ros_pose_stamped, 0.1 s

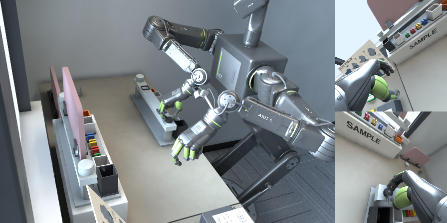R 329 3 127, 0 0 -100, 95 -31 0, 18, tips 11 32 123, 24 66 124, 6 64 125, -10 42 56, -22 42 51. L 411 362 224, 0 1 -100, -99 -13 0, 51, tips 15 -14 124, 24 -80 125, 6 -80 125, -10 -41 66, -21 -39 60. Base. Camera 793 1056 879, -33 -78 -53, -94 33 10
right_pose: {position: {x: 0.3292, y: 0.0028, z: 0.1275}, orientation: {x: 0.810, y: 0.586, z: 0.000, w: 0.001}}
right_gripper: {position: 0.0182}
right_thumb: {thumb_x: 0.0109, thumb_y: 0.0317, thumb_z: 0.1234}
right_index: {index_x: 0.0238, index_y: 0.0660, index_z: 0.1244}
right_middle: {middle_x: 0.0063, middle_y: 0.0639, middle_z: 0.1250}
right_ring: {ring_x: -0.0104, ring_y: 0.0423, ring_z: 0.0560}
right_little: {little_x: -0.0219, little_y: 0.0418, little_z: 0.0510}
left_pose: {position: {x: 0.4114, y: 0.3617, z: 0.2237}, orientation: {x: -0.751, y: 0.661, z: 0.003, w: 0.003}}
left_gripper: {position: 0.0508}
left_thumb: {thumb_x: 0.0151, thumb_y: -0.0139, thumb_z: 0.1245}
left_index: {index_x: 0.0239, index_y: -0.0799, index_z: 0.1251}
left_middle: {middle_x: 0.0062, middle_y: -0.0795, middle_z: 0.1254}
left_ring: {ring_x: -0.0097, ring_y: -0.0405, ring_z: 0.0655}
left_little: {little_x: -0.0214, little_y: -0.0391, little_z: 0.0596}
base: {forward: 0.0000, left: 0.0000, turn_left: 0.000}

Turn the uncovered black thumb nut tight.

right_pose: {position: {x: 0.3323, y: 0.0024, z: 0.1277}, orientation: {x: 0.902, y: 0.433, z: -0.001, w: 0.002}}
right_gripper: {position: 0.0032}
right_thumb: {thumb_x: 0.0225, thumb_y: 0.0690, thumb_z: 0.1044}
right_index: {index_x: 0.0211, index_y: 0.0504, index_z: 0.1190}
right_middle: {middle_x: 0.0052, middle_y: 0.0440, middle_z: 0.1151}
right_ring: {ring_x: -0.0104, ring_y: 0.0431, ring_z: 0.0552}
right_little: {little_x: -0.0215, little_y: 0.0417, little_z: 0.0510}
left_pose: {position: {x: 0.4118, y: 0.3622, z: 0.2237}, orientation: {x: -0.751, y: 0.661, z: 0.004, w: 0.003}}
left_gripper: {position: 0.0513}
left_thumb: {thumb_x: 0.0149, thumb_y: -0.0132, thumb_z: 0.1242}
left_index: {index_x: 0.0240, index_y: -0.0800, index_z: 0.1252}
left_middle: {middle_x: 0.0062, middle_y: -0.0796, middle_z: 0.1254}
left_ring: {ring_x: -0.0098, ring_y: -0.0405, ring_z: 0.0652}
left_little: {little_x: -0.0210, little_y: -0.0392, little_z: 0.0591}
